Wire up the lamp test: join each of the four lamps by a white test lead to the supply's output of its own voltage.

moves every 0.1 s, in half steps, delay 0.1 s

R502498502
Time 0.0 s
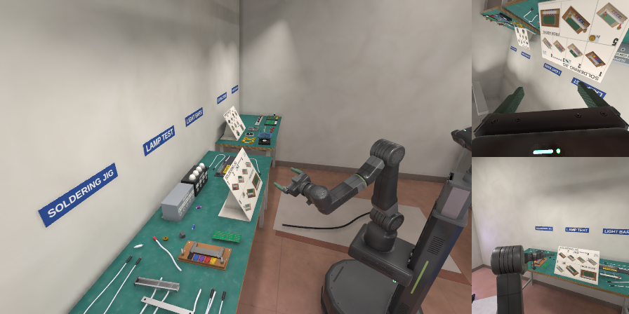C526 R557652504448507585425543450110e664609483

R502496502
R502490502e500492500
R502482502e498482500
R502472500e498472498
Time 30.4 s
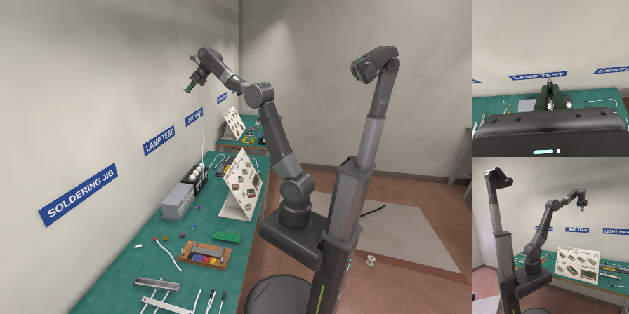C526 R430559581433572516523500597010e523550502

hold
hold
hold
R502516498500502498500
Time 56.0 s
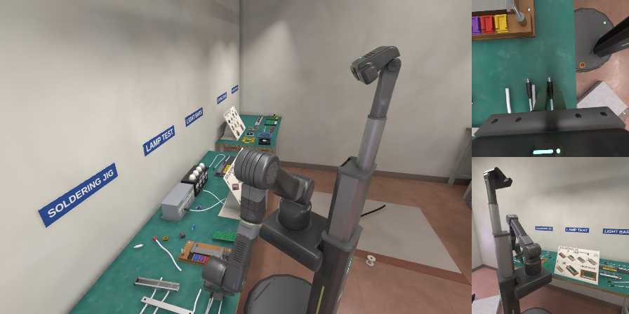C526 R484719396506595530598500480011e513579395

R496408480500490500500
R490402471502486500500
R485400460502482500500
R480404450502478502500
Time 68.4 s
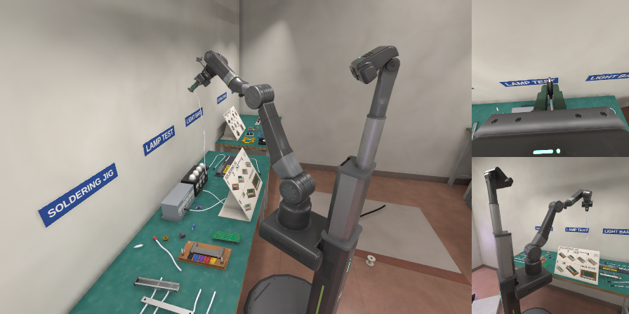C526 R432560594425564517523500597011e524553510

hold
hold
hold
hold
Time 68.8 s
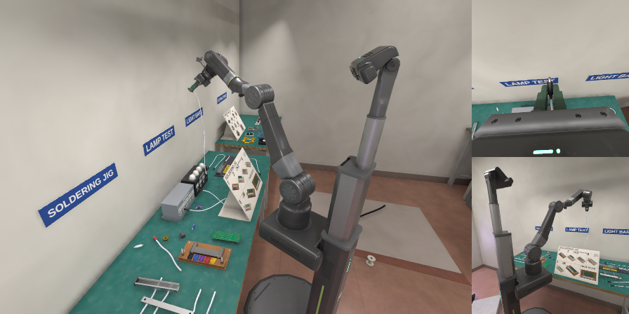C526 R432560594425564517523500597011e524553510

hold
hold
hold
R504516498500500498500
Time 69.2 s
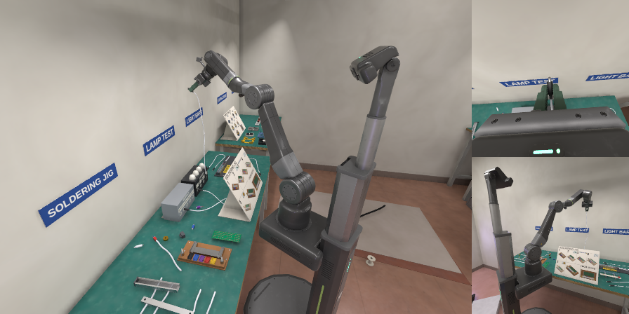C526 R432560594425564517523500597011e524553510

R504536498500502496500
R504560498499502492500
R509578495499500488500
R523592493496500484500
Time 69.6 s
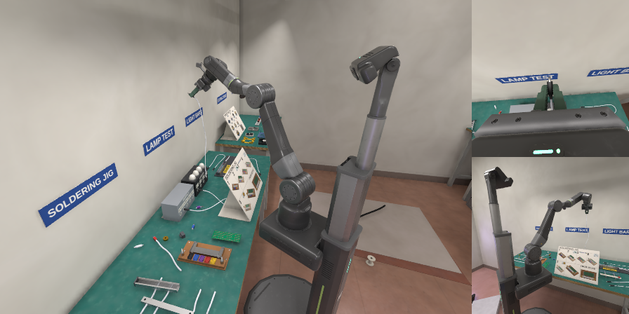C526 R432570594428567517523500597011e525552508

R541598489496502482500
R555598485496502480500
R560596480495500478500
R552600481493500475500
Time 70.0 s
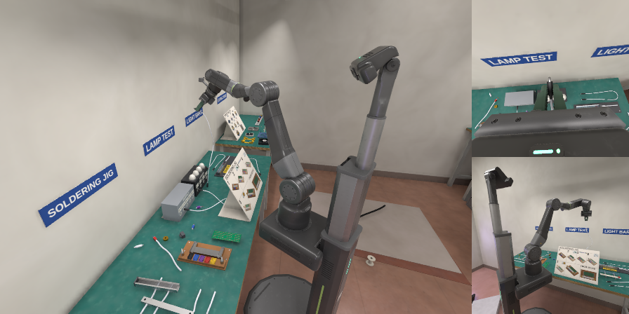C526 R441591592438577516524500597011e528549505

R538604479493500475500
R522610479495500474500
R513610476495500476500
R508608471495500476500
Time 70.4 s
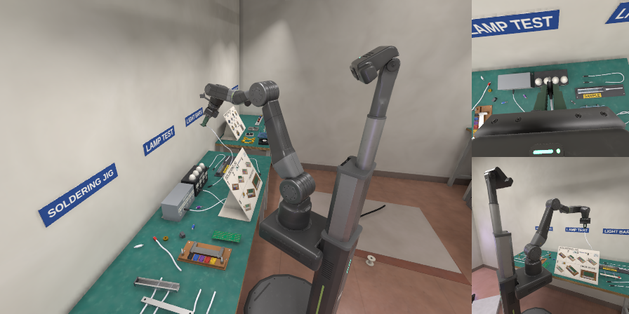C526 R448614588453587512524500597011e528549504

R506606465496500480500
R500602456496500484500
R497596448496500486500
R494592440497500490500
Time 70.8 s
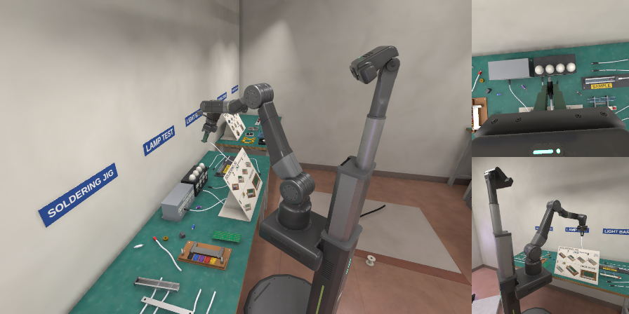C526 R448637580465593509524500597011e523551505

R492590433499500494500
R491586429499500494500
R489582427
R487580425498500496500
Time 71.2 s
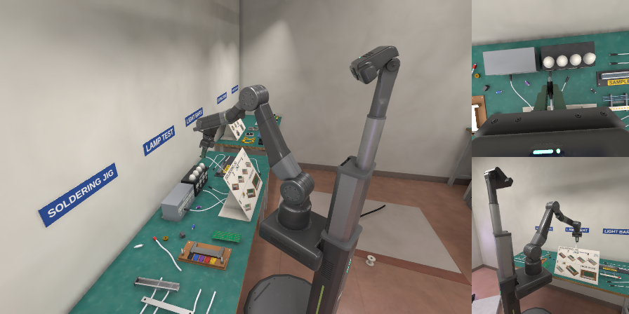C526 R446657566470595508524500597011e517553502

R486578423498500496500
R486576419
R484572417500500498500
R481568414
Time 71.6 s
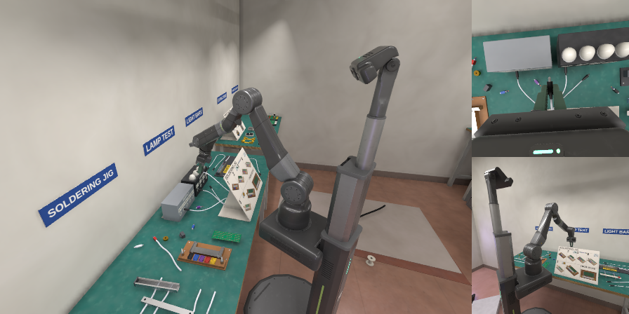C526 R443674549472596507524500597011e510555498

R479564412
R479564410
R479564412
R479564412
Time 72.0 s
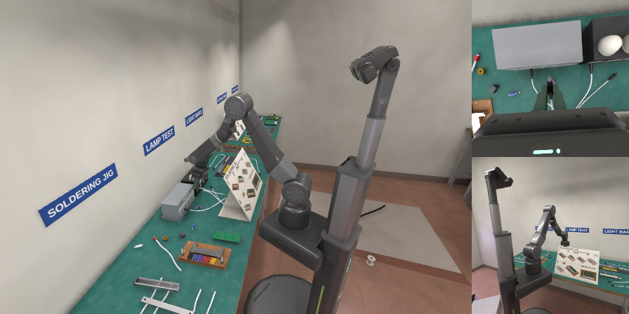C526 R438688530473596507524500597011e501559491

R479562412500500500500
R482560418
R481554432
R484548454
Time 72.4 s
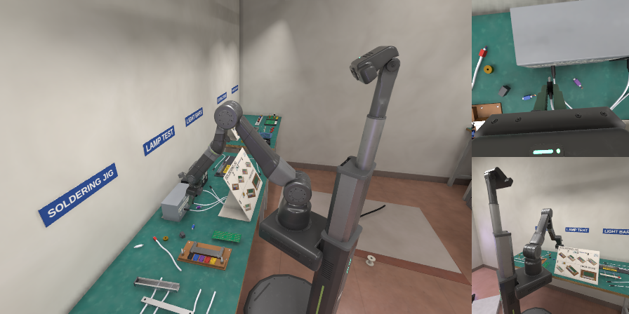C526 R433702512474596507524499597011e491566483

R487542473
R488540487499500504500
R490536497
R492526501500500504500
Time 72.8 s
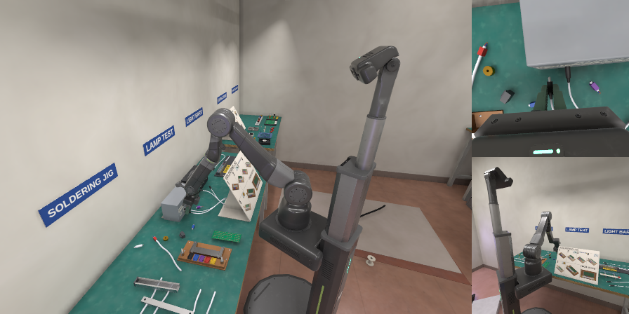C526 R429713507472596507524500597011e482574480

R494518501
R498510500
R498504502
hold
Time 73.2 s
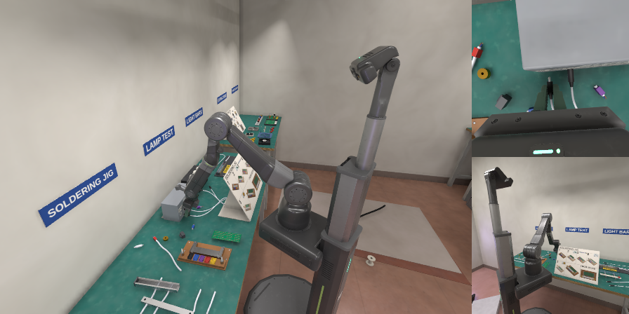C526 R428716507471595507524500597011e480577480

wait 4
R504498501
hold
hold
hold
R494498503
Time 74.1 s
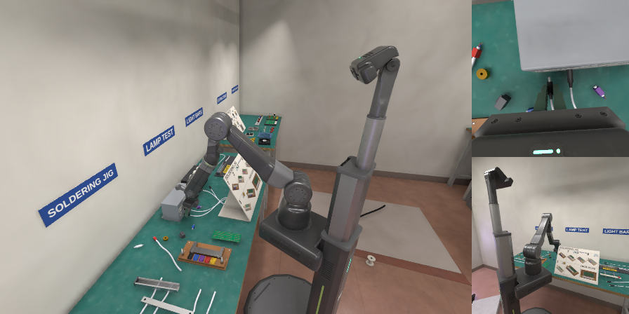C526 R428716507471595507524500597011e480577480

R486496504500498500500
R484498504
R486498504
R488498503
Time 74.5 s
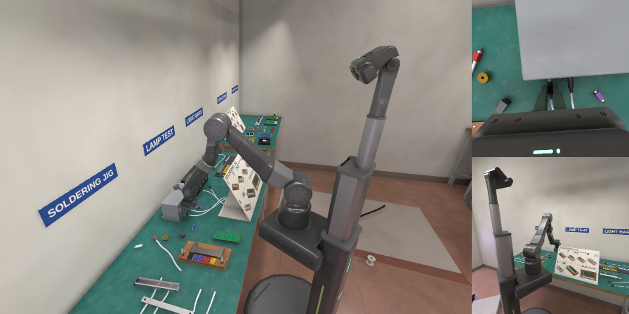C526 R425716508471596507523500597011e480578481

R482496504
R480496504
R479496507
R479496507
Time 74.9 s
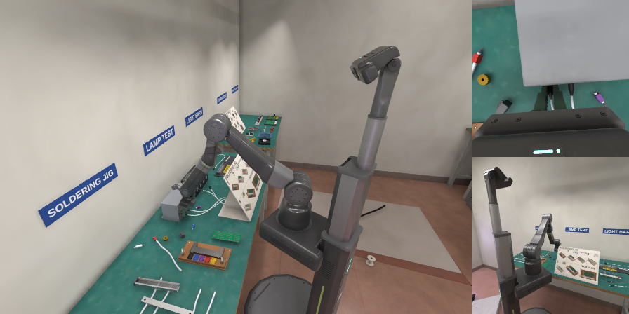C526 R424716508473596506523500597011e479579481

R479496507
hold
hold
R492496503
